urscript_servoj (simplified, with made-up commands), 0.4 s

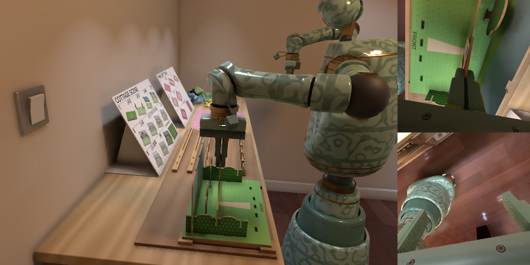R joints 31 121 -19 138 -92 89 -173, 283 -384 231, -1 0 -100, 0 -100 0, 110. L joints 100 98 -91 104 126 -110 -32, 344 554 150, 0 0 -100, 96 29 0, 2. Torso joints 318. Base. Camera 143 1210 461, 35 -88 -32, -92 -39 3
right: servoj([0.5385, 2.1041, -0.3308, 2.4045, -1.5980, 1.5535, -3.0166])
right: rq_move(0)
left: servoj([1.7393, 1.7093, -1.5939, 1.8125, 2.1923, -1.9250, -0.5513])
left: rq_move(250)
set_torso([0.318])
set_base([0.000, 0.000, 0.0000])

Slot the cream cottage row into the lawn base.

right: servoj([0.5380, 2.1015, -0.3318, 2.4045, -1.6010, 1.5543, -3.0156])
left: servoj([1.8215, 1.7091, -1.7581, 1.8081, 2.1075, -1.8151, -0.6065])
left: rq_move(255)
